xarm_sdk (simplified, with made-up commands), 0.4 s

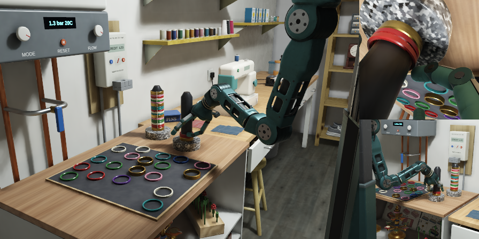R 465 -274 66, 47 9 -88, -32 94 -8, 94, tips 0 -80 153, -1 -1 144, -73 42 153. Base. Camera 224 960 523, 21 -93 -30, -98 -22 0
arm.set_servo_cartesian([465.1, -274.4, 66.1, -174.9, 28.1, -158.7])
arm.set_gripper_position(541)
arm.move_thumb(0.0, -80.4, 152.6)
arm.move_index(-1.5, -0.9, 144.4)
arm.move_middle(-72.7, 42.0, 152.6)
base.move(0.0, 0.0, 0.0)

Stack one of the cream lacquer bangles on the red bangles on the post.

arm.set_servo_cartesian([429.4, -264.1, 73.1, -174.8, 27.9, -159.4])
arm.set_gripper_position(545)
arm.move_thumb(0.0, -80.5, 152.5)
arm.move_index(-1.7, -0.7, 144.4)
base.move(-0.1, 0.0, 0.0)
